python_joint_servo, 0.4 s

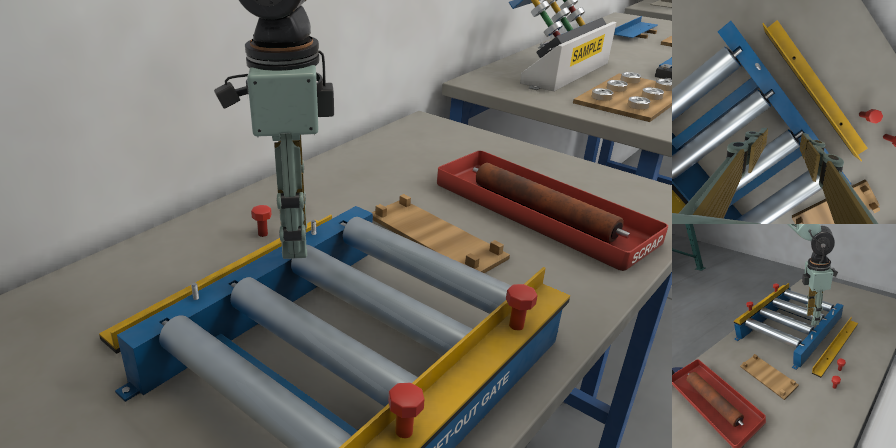R joints -32 51 80 0 50 -14, 804 479 144, -2 -1 -100, 72 -70 -1, 65. Torso joints 151. Base. Camera 224 1004 611, 59 -62 -51, -73 -69 -1
arm.servo_j([-0.552, 0.886, 1.398, 0.006, 0.879, -0.249])
arm.gripper.move(0.065)
torso.move(0.151)
base.move(0.000, 0.000, 0.000)

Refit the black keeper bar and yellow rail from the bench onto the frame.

arm.servo_j([-0.514, 1.036, 1.065, 0.005, 1.042, -0.887])
arm.gripper.move(0.062)
